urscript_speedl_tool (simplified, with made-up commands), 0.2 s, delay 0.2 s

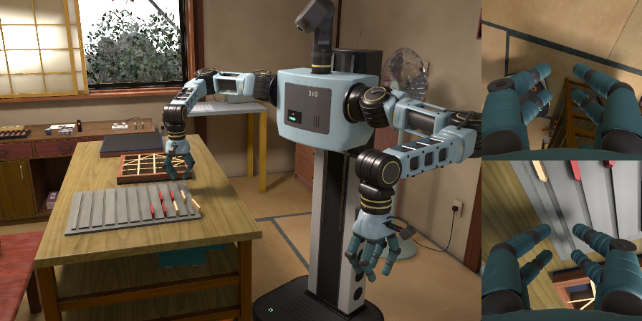R -221 525 1437, 2 100 1, -100 2 9, 24, tips 19 -20 131, 19 20 131, -19 20 131, -19 -20 131. L 275 498 783, 3 100 -4, -86 0 -51, 24, tips 19 20 131, 19 -20 131, -19 -20 130, -19 21 131. Base. Camera 587, 0 31 95, 100 0 0

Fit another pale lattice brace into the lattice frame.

right: speedl(in_tool([0.139, -0.026, 0.025, -0.02, -0.01, -0.54]), a=5)
right: rq_move(202)
right: set_thumb([0.000, 0.000, 0.000])
right: set_index([0.000, 0.000, 0.000])
right: set_middle([0.000, 0.000, 0.000])
right: set_ring([0.000, 0.000, 0.000])
left: speedl(in_tool([0.002, 0.000, 0.001, 0.00, 0.00, 0.00]), a=5)
left: rq_move(199)
left: set_thumb([0.000, 0.000, 0.000])
left: set_index([0.000, 0.000, 0.000])
left: set_middle([0.000, 0.000, 0.000])
left: set_ring([0.000, 0.000, 0.000])
set_base([0.000, 0.000, 0.00])
